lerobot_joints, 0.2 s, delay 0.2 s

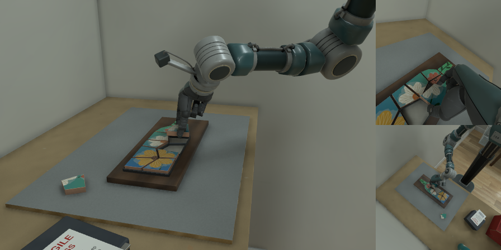R joints 12 29 -38 104 -9 -94 112, 486 -199 66, 23 9 -97, 35 -94 0, 31, tips 16 14 124, 16 75 125, 6 45 63, -10 43 56, -22 42 51. Torso joints 800. Base. Camera 276 502 354, 24 -90 -36, -97 -26 0
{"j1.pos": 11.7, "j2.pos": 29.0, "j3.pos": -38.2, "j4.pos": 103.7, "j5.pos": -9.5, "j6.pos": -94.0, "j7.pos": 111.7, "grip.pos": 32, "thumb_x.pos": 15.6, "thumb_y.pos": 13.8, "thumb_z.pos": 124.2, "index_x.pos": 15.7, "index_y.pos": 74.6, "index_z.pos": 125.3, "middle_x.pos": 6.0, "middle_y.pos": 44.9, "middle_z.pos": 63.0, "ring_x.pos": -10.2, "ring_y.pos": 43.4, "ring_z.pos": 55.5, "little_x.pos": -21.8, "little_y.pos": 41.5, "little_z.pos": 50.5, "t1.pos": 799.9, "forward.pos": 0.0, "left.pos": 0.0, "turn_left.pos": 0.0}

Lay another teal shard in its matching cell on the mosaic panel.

{"j1.pos": 15.2, "j2.pos": 17.1, "j3.pos": -39.7, "j4.pos": 95.3, "j5.pos": -15.9, "j6.pos": -104.8, "j7.pos": 121.7, "grip.pos": 16, "thumb_x.pos": 17.0, "thumb_y.pos": 31.9, "thumb_z.pos": 121.2, "index_x.pos": 16.9, "index_y.pos": 57.3, "index_z.pos": 121.7, "middle_x.pos": 6.0, "middle_y.pos": 44.9, "middle_z.pos": 62.9, "ring_x.pos": -10.4, "ring_y.pos": 42.9, "ring_z.pos": 55.7, "little_x.pos": -21.4, "little_y.pos": 41.5, "little_z.pos": 50.5, "t1.pos": 800.1, "forward.pos": -0.2, "left.pos": 0.0, "turn_left.pos": 0.0}
